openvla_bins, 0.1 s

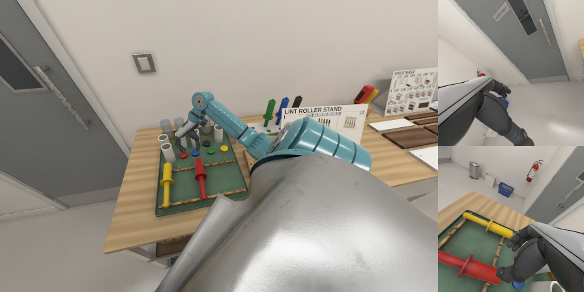R -126 13 648, 18 82 54, -98 13 14, 47, tips 15 16 124, 21 78 126, 4 78 125. L -536 163 -35, 0 70 72, 85 38 -37, 96, tips 15 12 123, 21 -106 124, 4 -106 125. Base. Head -58 46. Camera 618, 0 -70 -72

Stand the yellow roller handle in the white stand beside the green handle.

115 136 123 114 120 127 128 128 128 128 128 128 128 128 128 128 128 128 128 128 128 128 255 128 128 128 128 128 128 128 128 128 128 128 128 128 128
